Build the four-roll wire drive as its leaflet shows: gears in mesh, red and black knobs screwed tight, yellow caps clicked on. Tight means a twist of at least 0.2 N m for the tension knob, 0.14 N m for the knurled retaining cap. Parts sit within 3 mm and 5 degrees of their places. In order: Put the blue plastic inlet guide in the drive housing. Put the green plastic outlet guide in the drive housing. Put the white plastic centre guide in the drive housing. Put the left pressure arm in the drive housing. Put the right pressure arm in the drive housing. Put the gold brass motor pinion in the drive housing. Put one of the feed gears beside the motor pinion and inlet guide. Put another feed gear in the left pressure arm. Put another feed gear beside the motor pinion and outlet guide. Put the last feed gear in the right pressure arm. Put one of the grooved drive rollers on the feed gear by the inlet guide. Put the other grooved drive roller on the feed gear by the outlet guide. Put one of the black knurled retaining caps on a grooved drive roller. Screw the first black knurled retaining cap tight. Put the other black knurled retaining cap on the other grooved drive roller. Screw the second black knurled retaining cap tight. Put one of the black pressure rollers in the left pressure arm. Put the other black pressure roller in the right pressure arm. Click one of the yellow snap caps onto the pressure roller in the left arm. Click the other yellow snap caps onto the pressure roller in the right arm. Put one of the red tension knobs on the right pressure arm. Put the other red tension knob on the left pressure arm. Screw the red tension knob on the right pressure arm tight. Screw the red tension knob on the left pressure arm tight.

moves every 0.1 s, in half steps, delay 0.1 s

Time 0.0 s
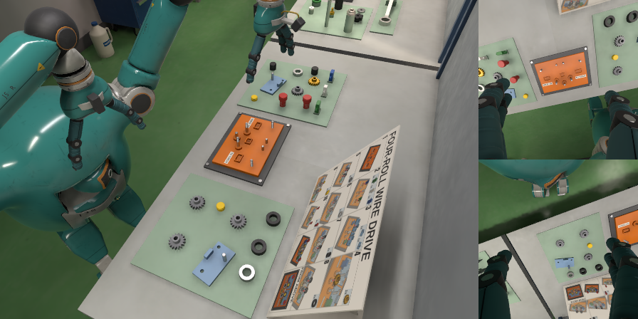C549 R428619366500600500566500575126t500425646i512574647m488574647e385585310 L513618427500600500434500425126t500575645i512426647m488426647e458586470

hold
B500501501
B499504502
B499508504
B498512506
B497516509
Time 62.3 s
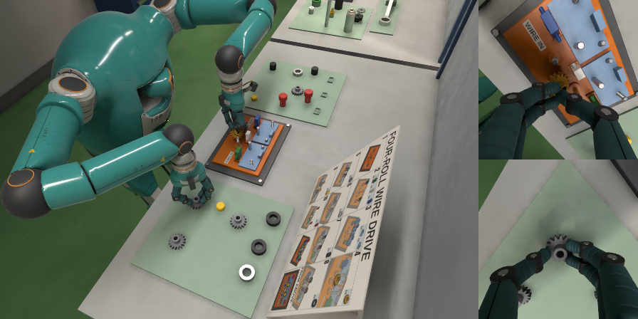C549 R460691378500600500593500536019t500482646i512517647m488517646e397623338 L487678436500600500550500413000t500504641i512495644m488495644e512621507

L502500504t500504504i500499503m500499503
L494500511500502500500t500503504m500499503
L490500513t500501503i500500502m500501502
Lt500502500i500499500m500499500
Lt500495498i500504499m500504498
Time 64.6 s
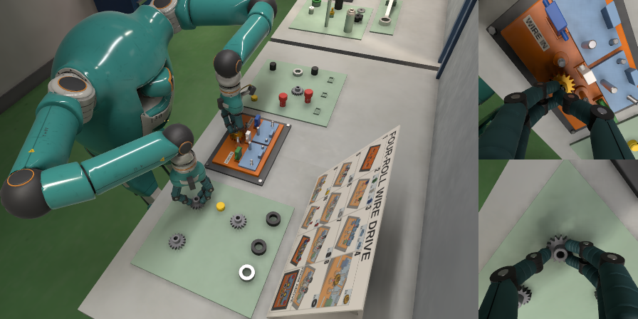C549 R460691378500600500593500536019t500482646i512517647m488517646e397623338 L485683438500600499549499413000t500501642i512495646m488497646e512623508

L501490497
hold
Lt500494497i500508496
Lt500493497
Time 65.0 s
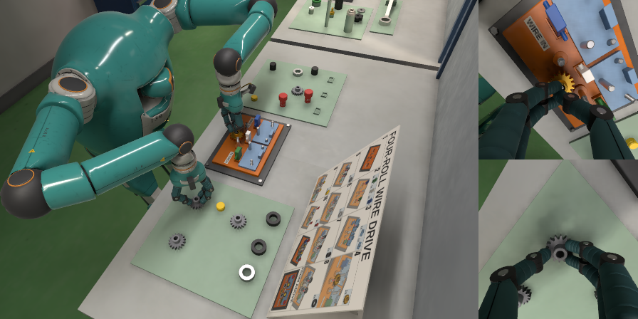C549 R460691378500600500593500536019t500482646i512517647m488517646e397623338 L486682437501600499549498413000t500502643i512497646m488497646e512623508

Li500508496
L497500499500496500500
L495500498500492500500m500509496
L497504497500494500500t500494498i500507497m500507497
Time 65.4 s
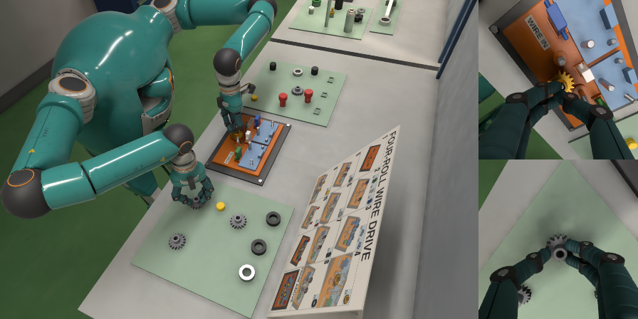C549 R460691378500600500593500536019t500482646i512517647m488517646e397623338 L485681437501600499552498415000t500502643i512497646m488497646e512622508

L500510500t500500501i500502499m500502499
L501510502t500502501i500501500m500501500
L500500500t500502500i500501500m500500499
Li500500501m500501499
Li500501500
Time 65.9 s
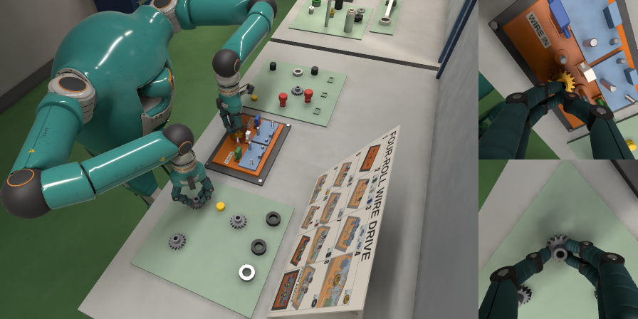C549 R460691378500600500593500536019t500482646i512517647m488517646e397623338 L485682437501600499552498415000t500504644i512496646m488496646e512623508

hold
Li500501499
hold
Rt500503500i500497500m500498501
Rt500505500i500495500m500496501 Lt500503501i500498500m500499500
R500502500t500505500i500495500m500495500 L501498502t500509501i500492500m500492500
Rt500501500i500497500m500494500 Lt500514502i500487501m500487501
Rt500502499i500498499m500498499 L500498500t500512501i500488500m500488500
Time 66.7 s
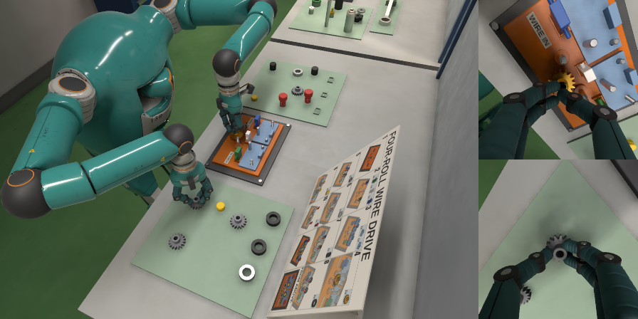C549 R460691378500600500593500536012t500484646i512514647m488514647e397623338 L485682437501600499552498415010t500514645i512488647m488487647e512623508

Rt500507497i500494498m500496498 L503488501i500492500
Rt500512495i500491496m500493496 L509474507m500497500
Rt500514494i500489496m500490496 L530472531500510500500i500499500
Rm500491497 L555478559500524500500
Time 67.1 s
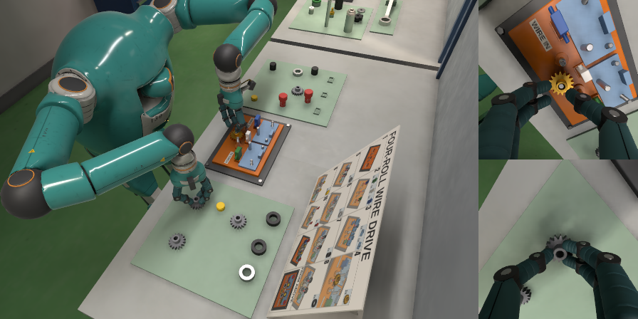C549 R460691377500600500593500536010t500486645i512514646m488513646e397623338 L488678440501600499550498413019t500519645i512482646m488483647e513621512

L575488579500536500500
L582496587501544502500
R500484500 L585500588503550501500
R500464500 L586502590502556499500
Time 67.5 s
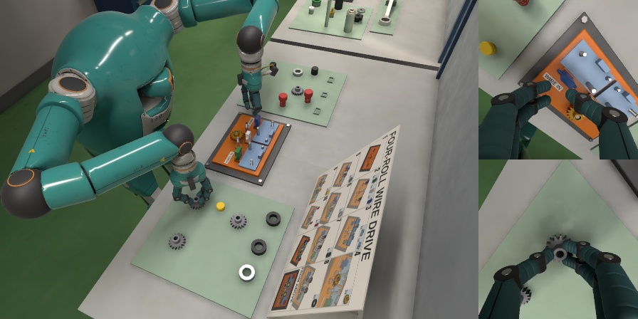C549 R460690378500600500593500536009t500487645i512514647m488512646e397622338 L506676458500600499520499402019t500519645i512483646m488483647e513621533

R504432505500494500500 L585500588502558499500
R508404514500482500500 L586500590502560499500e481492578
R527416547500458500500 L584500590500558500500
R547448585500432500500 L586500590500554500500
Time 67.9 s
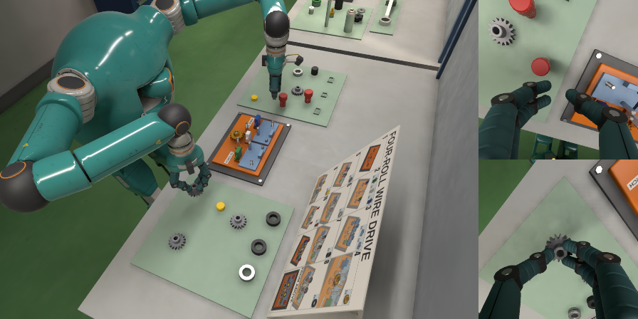C549 R462673382500600500587500550009t500487645i512514647m488511646e401618339 L524676477500600499477499403019t500519645i512483646m488483647e509621551

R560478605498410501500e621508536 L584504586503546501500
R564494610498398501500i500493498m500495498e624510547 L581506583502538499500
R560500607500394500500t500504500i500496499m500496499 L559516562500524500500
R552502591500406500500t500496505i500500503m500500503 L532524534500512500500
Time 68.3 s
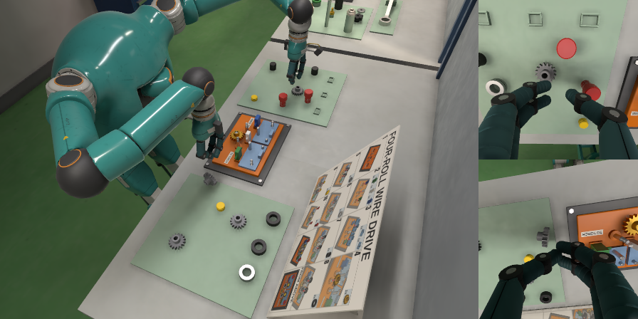C549 R476670406500600499530501595000t500496641i512505644m488505644e428620349 L541678494499600499452499412019t500519645i512483646m488483647e506622560

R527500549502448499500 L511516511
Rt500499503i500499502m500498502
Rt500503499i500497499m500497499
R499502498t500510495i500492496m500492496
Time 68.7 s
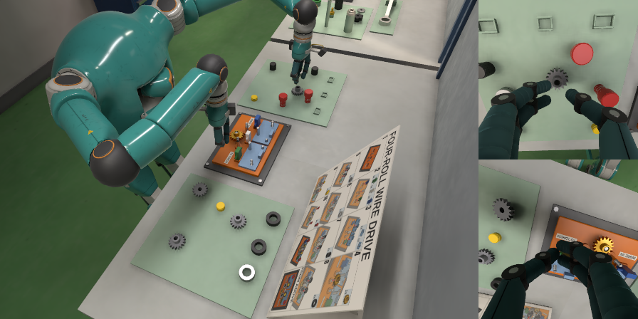C549 R479670412500600500508500600000t500494645i512505647m488505647e434621353 L542680495500600500450500413019t500519645i512483646m488483647e505622561

Rt500510495i500491496m500492496
R500500500500500500500t500506497i500495498m500495498
Rt500502500i500499500m500499500 L500500500
R497500497t500501500 L500502500
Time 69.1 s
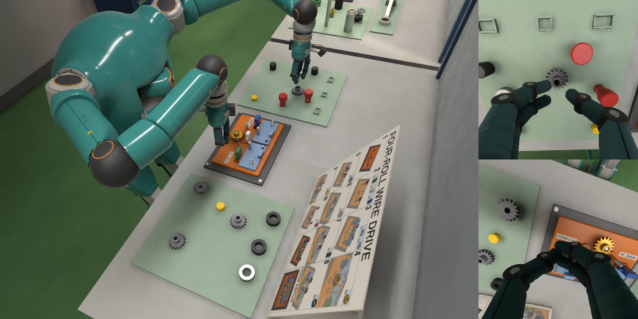C549 R479670412500600500508500600000t500496645i512503646m488504646e434621353 L542680495500600500450500413019t500519645i512483646m488483647e505622561

R489504483t500498500i500502500m500502500 L503514501500502500500
R479508465t500491500i500509500m500508500 L504528500500504500500
R464514439500498500500t500487500i500513500m500513500 L503540501
R449520420 L502544499502502499500
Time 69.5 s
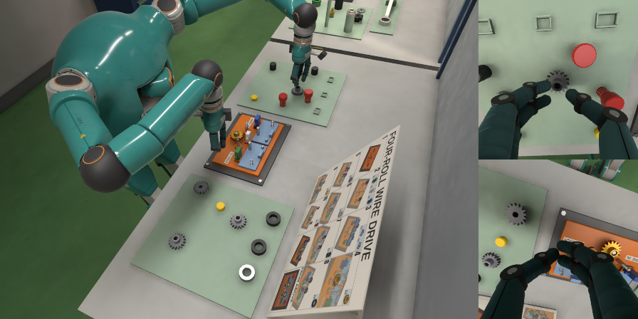C549 R474672404500600500507500600006t500488645i512511646m488510646e426622348 L543685496500600500449499414019t500519645i512483646m488483647e506625561

R443524411500498500500 L499536498
R445528417 L500526500
R463532444 L501514502
R481534471
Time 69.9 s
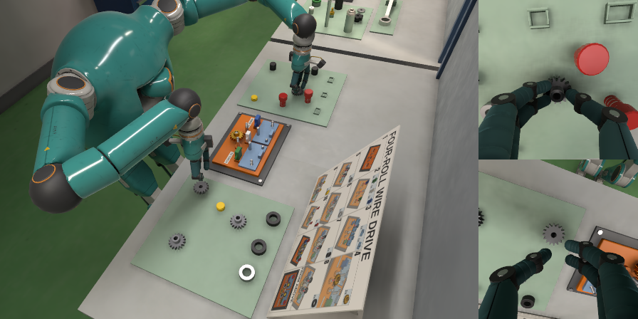C549 R463678388500600500506500600018t500482645i512517646m488517646e406623340 L543690495500600500448500415019t500519645i512483646m488483646e506627560

R493522490
R498508496 Lt500498500i500501500m500501500
Lt500495498i500503499m500504499
hold
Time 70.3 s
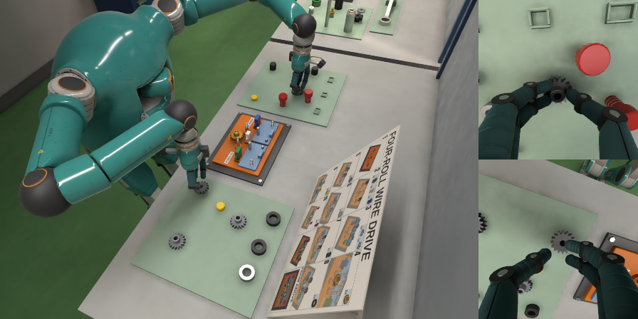C549 R462681386500600500506500600018t500482645i512517646m488517646e405624339 L543691495500600500448500415018t500519645i512484646m488483646e506627560

R501500502t500495500i500505500m500505500
R501504508500510500500t500487500i500513500m500513500
R501506513500520500500t500482500i500518500m500518500e507498501
R501504508500516500500e505494502 Lt500496499i500501500
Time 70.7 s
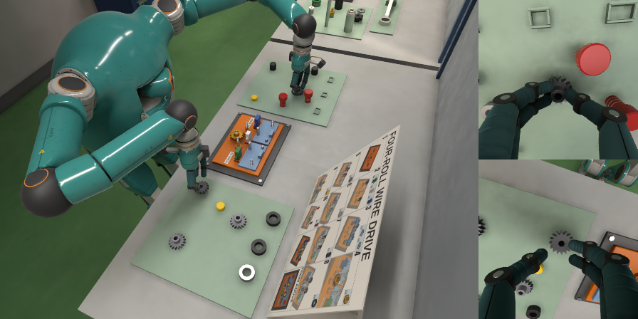C549 R462682388500600500513500599040t500471645i512528647m488528647e406624339 L543691496500600500448500415015t500517644i512486645m488484646e506627560

Lt500495499i500502500m500504499
Lt500494499m500505499
Li500502500
R500502500 Lt500498500i500501500m500503500
R500514500 Lt500499500i500499500m500502500
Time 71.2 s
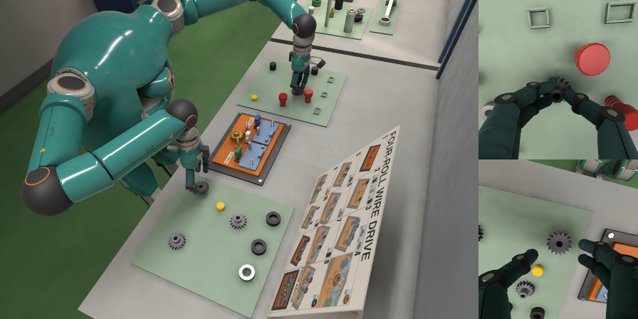C549 R463682388500600500516500599056t500463645i512536647m488536646e406624339 L543691495500600500448500415012t500515644i512487645m488485646e506627560

R500526500 Lt500500501
R503534501 Li500498501m500501500
R503538501 Lt500501500
R502536499 Li500498501
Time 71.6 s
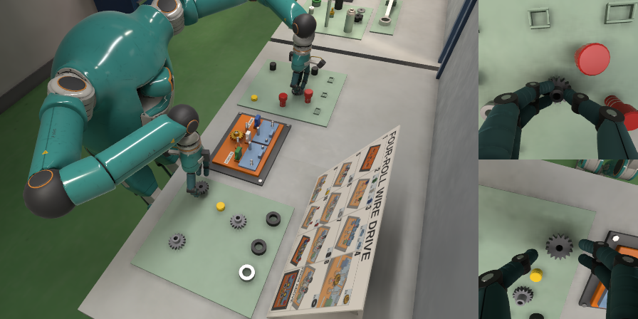C549 R463688388500600500516500599056t500463645i512536647m488536646e406627339 L543690495500600500448500415013t500515645i512486646m488485646e506627560

R500530500 Lm500501500
R500518500 Lt500501500m500500501
hold
R499500492 Lm500499500
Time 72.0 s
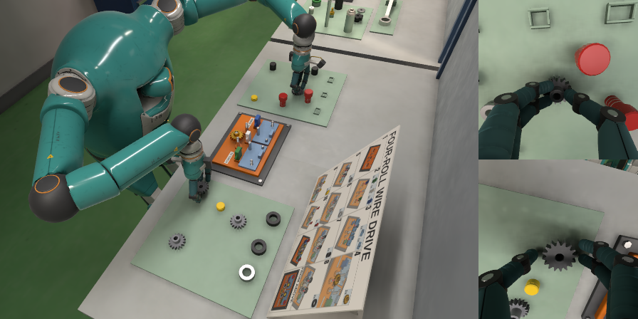C549 R463693388500600500516500599056t500463645i512536647m488536646e406629339 L543691496500600500448500415014t500516645i512486646m488485646e506627560

R497500484
R498500479
R497498477
R499496481 Li500498501
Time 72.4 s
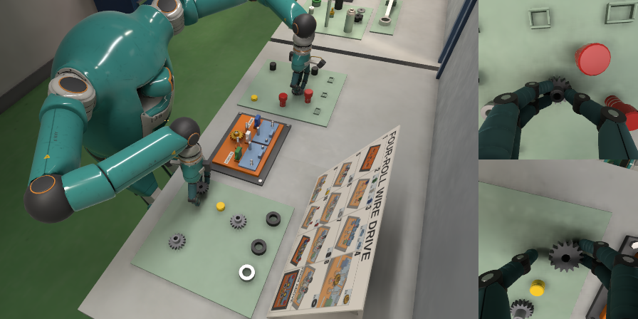C549 R462693384500600500516500599056t500463645i512536647m488536646e403628338 L543691496500600500448500415015t500517645i512485646m488485646e506627560

R500494489
R500492494
R500490494
R500492494
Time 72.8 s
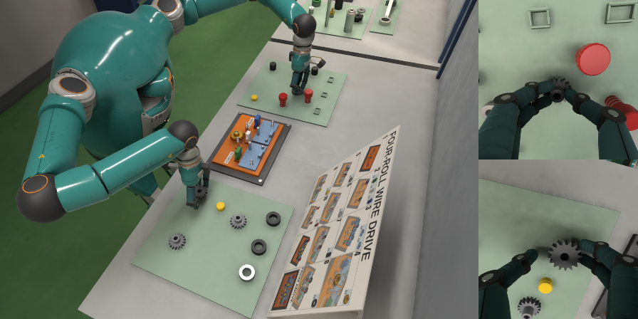C549 R462692382500600500516500599056t500463645i512536647m488536646e401627338 L543691496500600500448500415015t500517645i512485646m488484646e506627560

R500494494 Lt500501501
R499494492
R500492489
R500490489
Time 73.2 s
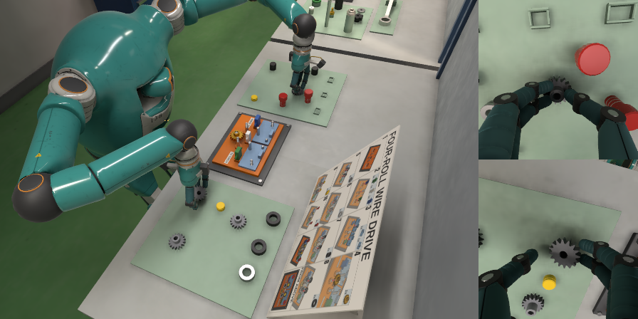C549 R461690380500600500516500599056t500463645i512536647m488536646e400626338 L543690495500600500448500415015t500516645i512485646m488484646e506627560

R500490489
R498490490
R498490490
R499492487
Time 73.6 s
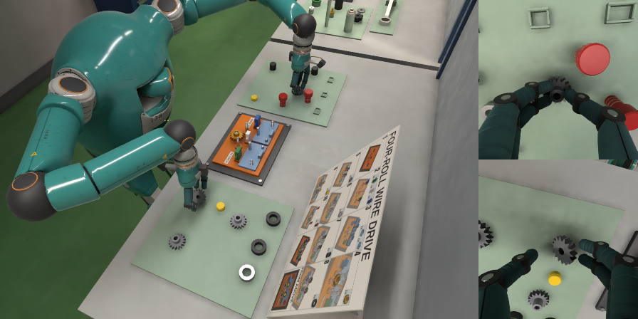C549 R461688378500600500516500599056t500463645i512536647m488536646e398624338 L543690495500600500448500415015t500516645i512485646m488484646e506627560

R498494486
R498496486
R498494486
R498494486
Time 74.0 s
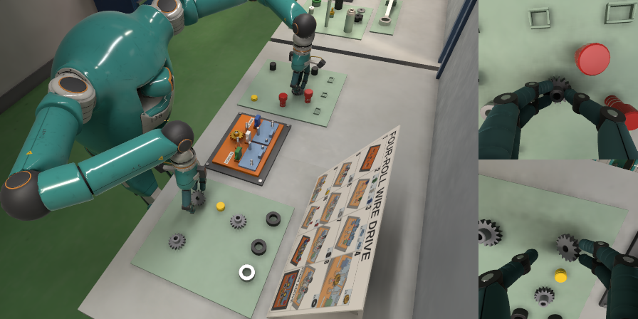C549 R461686375500600500516500599056t500463645i512536647m488536646e396623337 L543690495500600500448500415015t500516645i512485646m488484646e506627560

R497494484
R499494483
R499496483
R499498487
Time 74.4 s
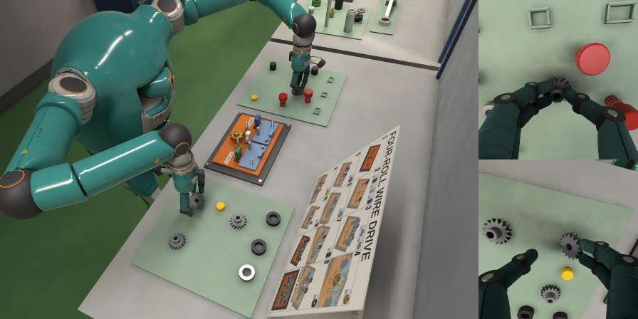C549 R460685372500600500516500599056t500463645i512536647m488536646e393622337 L543690495500600500448500415015t500516645i512485646m488484646e506627560

R500496494
R499484498
R501472502
R502474510
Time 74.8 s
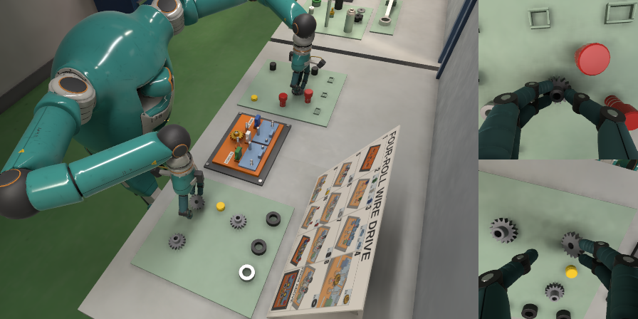C549 R460681370500600500516500599056t500463645i512536647m488536646e393621337 L543690495500600500448500415015t500516645i512485646m488484646e506627560

R504484516
R503492512
hold
hold
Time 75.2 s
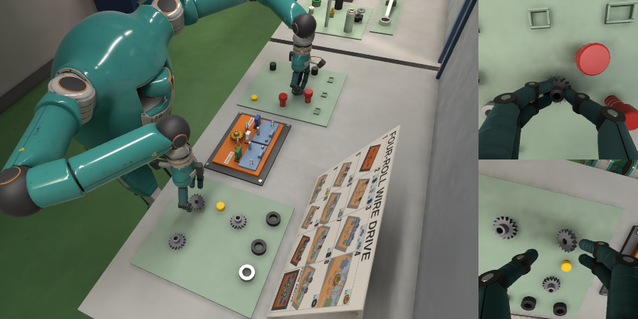C549 R460679373500600500516500599056t500463645i512536647m488536646e394621338 L543690495500600500448500415015t500516645i512485646m488484646e506627560

hold
R502514506500498500500
R502528510500496500500
R501534508
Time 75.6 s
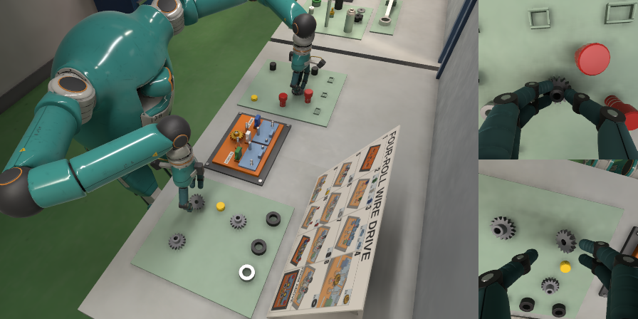C549 R460682374500600500515500599056t500463645i512536647m488536646e395622338 L543690495500600500448500415015t500516645i512485646m488484646e506627560

R502536504500498500500e504506500
R501536502
R501530502
R500520500
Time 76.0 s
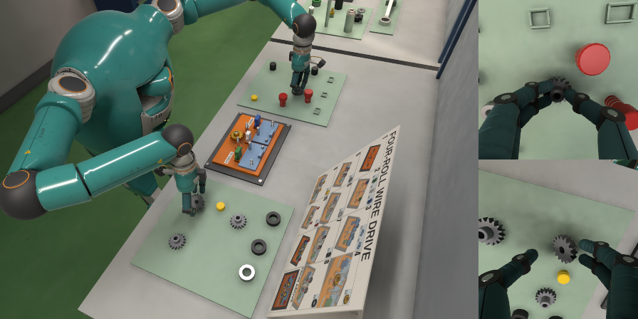C549 R460689374500600500514500599056t500463645i512536647m488536646e396624337 L543690495500600500448500415015t500517645i512485646m488484646e506626560

hold
R501498491
R497494484
R497492482
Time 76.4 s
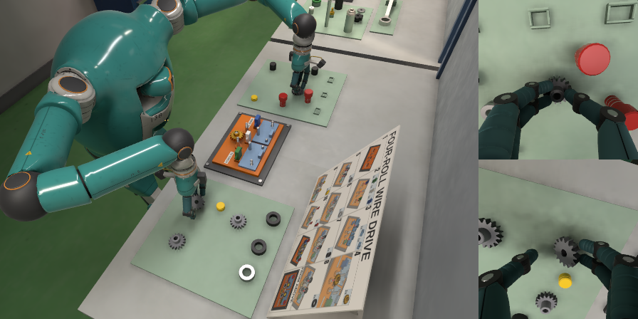C549 R460689372500600500514500599056t500463645i512536647m488536646e395624337 L543690495500600500448500415015t500517645i512485646m488484646e506626560

R498490486
R500490489
R500490489
R499492487
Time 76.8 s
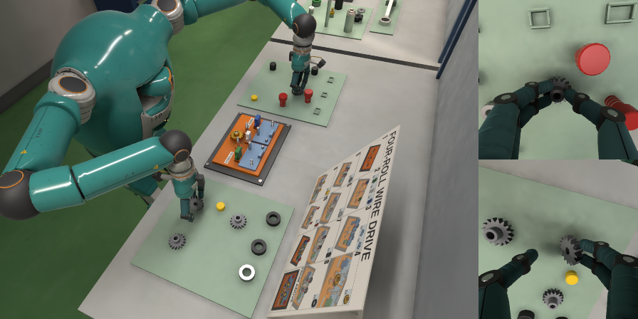C549 R460688370500600500514500599056t500463645i512536647m488536646e393622337 L543690495500600500448500415015t500517645i512485646m488484646e506626560

R500494485
R500494485
R498494486
R498494486
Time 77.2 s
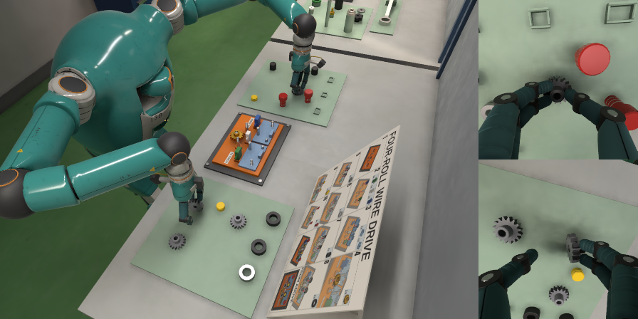C549 R459686366500600500514500599056t500463645i512536647m488536646e391621337 L543690495500600500448500415015t500517645i512485646m488484646e506626560

R498494486
R499494483
R499494483
R500498489
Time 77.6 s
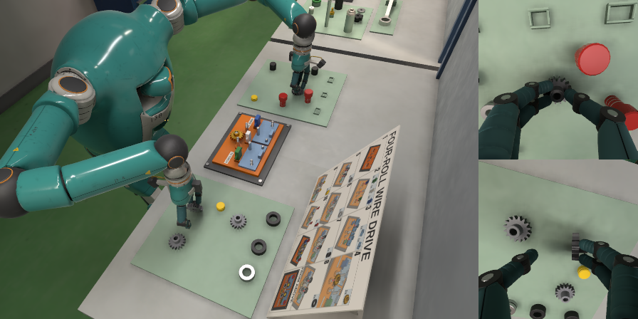C549 R459685363500600500514500599056t500463645i512536647m488536646e389620337 L543690495500600500448500415015t500517645i512485646m488484646e506626560

R500498494
R499484498
R501470502
R502474510
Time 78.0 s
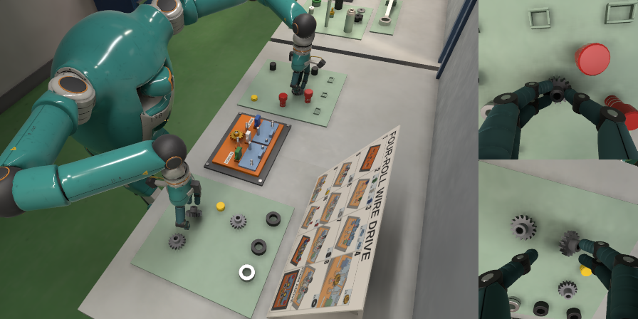C549 R459681362500600500514500599056t500463645i512536647m488536646e388619337 L543690495500600500448500415015t500517645i512485646m488484646e506626560

R502484514
R501492513
hold
hold
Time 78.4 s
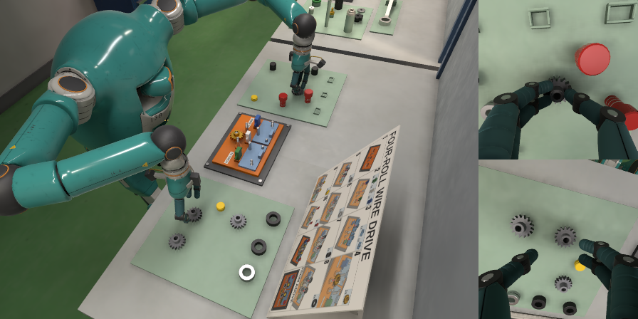C549 R459679365500600500514500599056t500463645i512536647m488536646e389619337 L543690495500600500448500415015t500517645i512485646m488484646e506626560

hold
R501508513500490500500t500508500i500492500m500492500
R499512524500480500500t500512500i500488500m500488500
R499508518500484500500t500512500i500488500m500488500
Rt500511500i500488500m500488500
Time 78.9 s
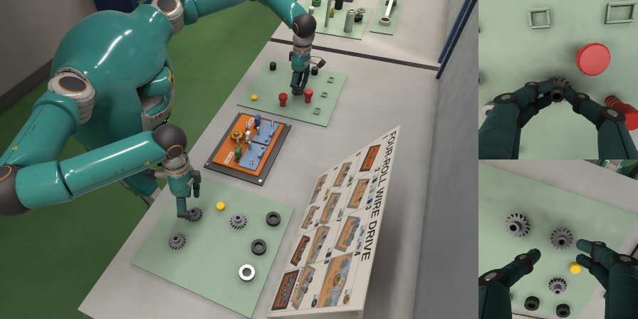C549 R459681368500600500505500600040t500472645i512528647m488528647e390620337 L543690495500600500448500415015t500517645i512485646m488484646e506626560

Rt500502500i500498500m500498500
Rt500506499i500495499m500495499
Rt500501500i500499500m500499500
R502506499t500505499i500496499m500496499
R502526499t500502501i500497501m500497501
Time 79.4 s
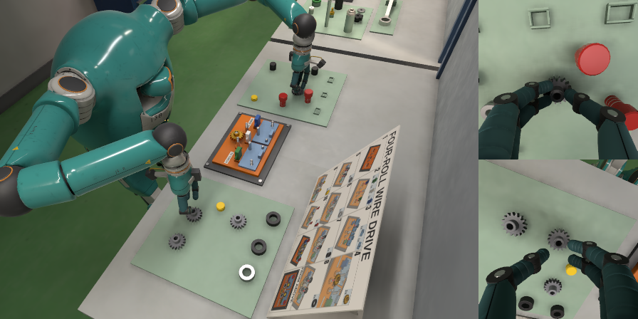C549 R459681368500600500504500600024t500480645i512520646m488520646e391620337 L543690495500600500448500415015t500517645i512485646m488484646e506626560

R502544499t500503499i500497499m500498499
R500548500t500507497i500494498m500494498
R500540500t500502500i500498500m500498500
R501524502t500504499i500496499m500496499
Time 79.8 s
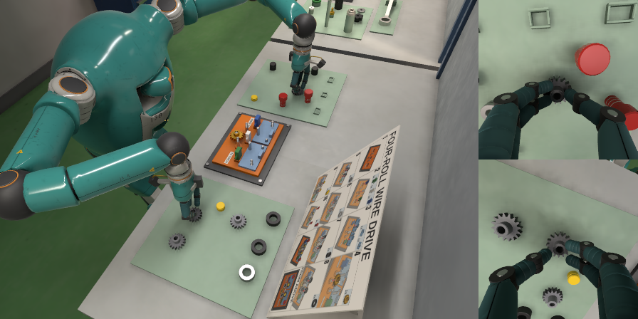C549 R459689368500600500504500600013t500485643i512515645m488516645e391624337 L543690495500600500448500415015t500517645i512485646m488484646e506626560

Rt500504499
Rt500496502i500503501m500502501
Ri500504502m500503502
Rt500498501i500502501m500501501
